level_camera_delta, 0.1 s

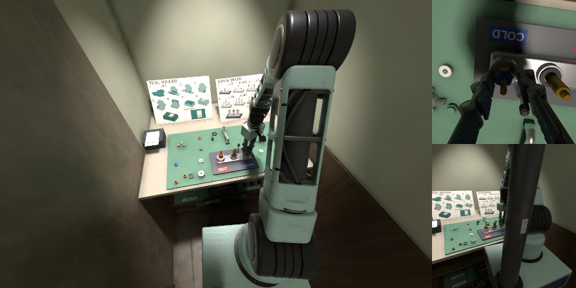R 174 614 497, 1 100 0, -83 1 -55, 33. Base. Camera 712, 0 75 66, 100 0 0

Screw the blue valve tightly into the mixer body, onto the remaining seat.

R501500499499445500500
